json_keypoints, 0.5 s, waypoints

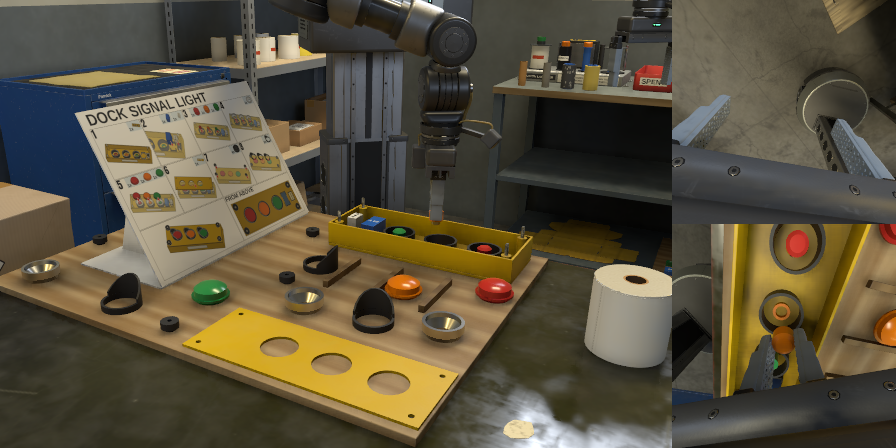R 491 -21 97, 0 -1 -100, 96 -29 0, 22. L 321 463 284, 0 0 -100, 0 -100 0, 110. Base. Camera 1487 -401 458, -92 19 -34, 20 98 0
{"right": {"points": [491.5, -19.8, 216.7, 470.9, -14.3, 96.8, 511.3, -26.7, 96.7]}, "left": {"points": [321.4, 463.0, 403.6, 321.4, 398.0, 283.7, 321.4, 528.0, 283.6]}, "base": [0.0, 0.0, 0.000]}

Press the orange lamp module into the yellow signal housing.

{"right": {"points": [492.9, -10.1, 207.8, 476.9, -5.7, 87.7, 509.6, -15.6, 87.9]}, "left": {"points": [321.8, 462.9, 403.8, 321.8, 397.8, 283.8, 321.8, 527.8, 283.7]}, "base": [-0.1, 0.0, 0.000]}
